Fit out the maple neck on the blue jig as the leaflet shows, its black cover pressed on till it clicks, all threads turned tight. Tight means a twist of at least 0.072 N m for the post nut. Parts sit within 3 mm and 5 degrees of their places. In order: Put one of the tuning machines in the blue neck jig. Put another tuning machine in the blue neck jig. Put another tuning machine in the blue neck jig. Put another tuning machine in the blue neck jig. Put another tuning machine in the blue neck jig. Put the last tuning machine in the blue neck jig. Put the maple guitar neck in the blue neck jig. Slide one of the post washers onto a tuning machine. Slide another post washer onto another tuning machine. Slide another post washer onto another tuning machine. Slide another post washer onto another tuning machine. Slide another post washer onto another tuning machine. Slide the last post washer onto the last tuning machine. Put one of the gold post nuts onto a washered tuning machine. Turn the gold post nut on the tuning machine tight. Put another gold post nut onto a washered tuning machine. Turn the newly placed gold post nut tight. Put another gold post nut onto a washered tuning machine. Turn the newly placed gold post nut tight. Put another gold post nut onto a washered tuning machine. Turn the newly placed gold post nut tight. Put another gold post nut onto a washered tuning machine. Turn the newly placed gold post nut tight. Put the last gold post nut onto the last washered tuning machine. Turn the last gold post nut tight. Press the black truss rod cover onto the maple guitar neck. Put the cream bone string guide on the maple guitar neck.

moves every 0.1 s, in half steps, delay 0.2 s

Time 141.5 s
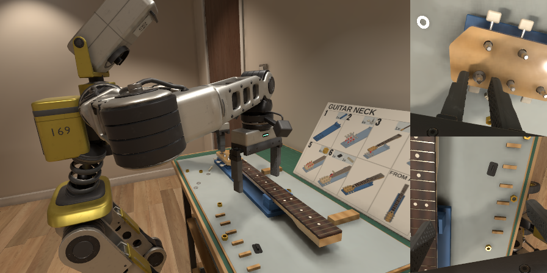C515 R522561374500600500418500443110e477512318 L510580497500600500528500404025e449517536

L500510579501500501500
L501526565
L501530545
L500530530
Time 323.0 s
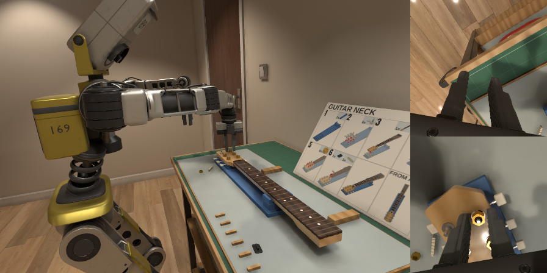C515 R520583499501600500599499516021e496518432 L472561552500600501587500451025e400508559

R500500500499386501500
R500500500499386501500
R499498501501388501500
R500498500501388501500
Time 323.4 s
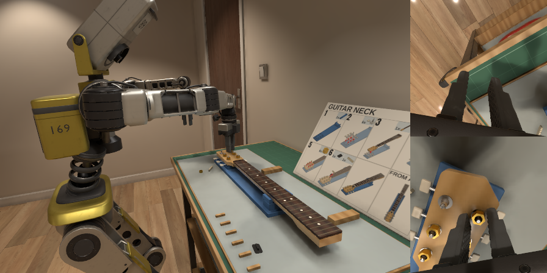C515 R521583499500600500550500586021e496518432 L472561552500600501587500451025e400508559

R501500499500386500500
R500500500500404500500
R500500500500450500500
R500500500500486500500
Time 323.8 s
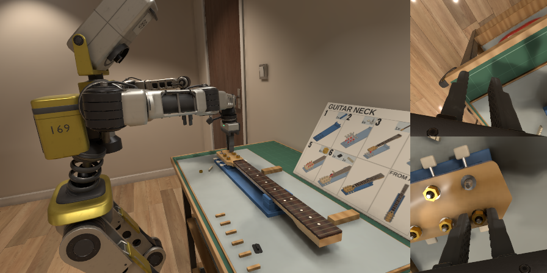C515 R521582499500600500468500595021e496518431 L472561552500600501587500451025e400508559

hold
hold
R500500500500500500479
hold
hold
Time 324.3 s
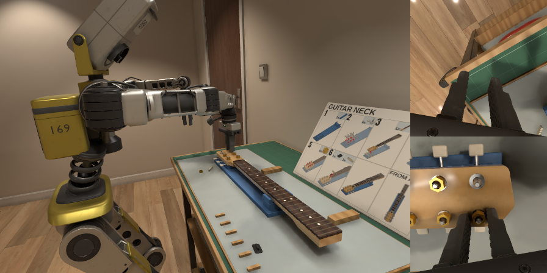C515 R521582499500600500456500590021e496518431 L472561552500600501587500451025e400508559

hold
R500500500500520500500
R500500500500564500500
R500500500500598500500
